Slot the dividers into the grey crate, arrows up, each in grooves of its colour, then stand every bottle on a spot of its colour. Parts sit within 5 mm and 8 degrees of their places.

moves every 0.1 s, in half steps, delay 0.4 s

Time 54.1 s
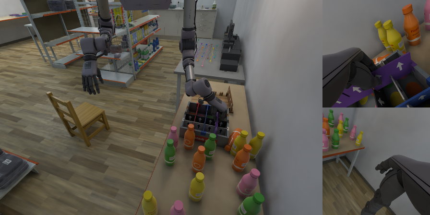C538 R413603435511599496505495400096t515488623i526605624m505606625r484606622l460602603e407551542 L578648412505600493407507535000t514463625i521450623m505451622r488457553l472460551e539570498

hold
L500502502
L500500502
hold
L500496502498500502500
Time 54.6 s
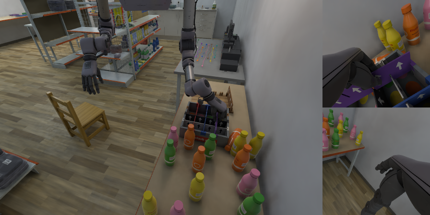C538 R413603435511599496505495400096t515488623i526605624m505606625r484606622l460602603e407552542 L577648412505600493407507535000t514462625i521449624m505450623r488457555l472460551e539570499

L500492502494500502500
L500488502492500502500m500512493
L500488502492500504500
L502488502492500504500
L502490502494500502500
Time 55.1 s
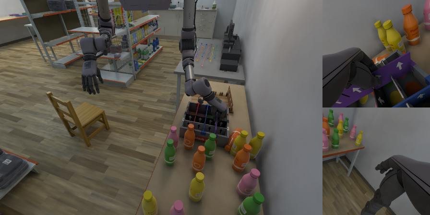C538 R413603435511599496505495400096t515488623i526605624m505606625r484606622l460602603e407552542 L577647412504600492407507535000t514462625i521449624m505450623r488457555l472460551e539570499

L502490500494500502500
L502490500494500504500
L502488502492500504500
L502488502494500502500
L500492500496500502500
